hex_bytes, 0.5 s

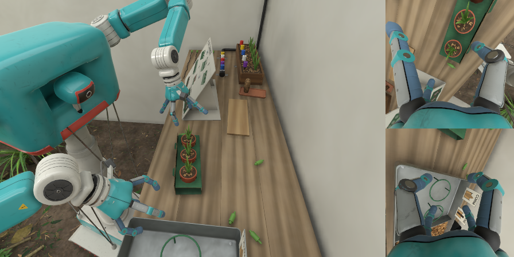R -115 476 262, 59 79 17, 74 -43 -52, 85, tips 0 -49 123, 50 0 123, 0 49 123, -50 0 123. L -40 476 635, 24 96 -12, -40 -1 -92, 101, tips 0 57 123, 93 0 111, 0 -58 123, -96 0 109. Camera 656, -1 65 76, 100 1 0

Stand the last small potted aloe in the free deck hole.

8008008008008008005258008008008008008008008008008008008008178027958008008003198008008007F180080E800800800800800800
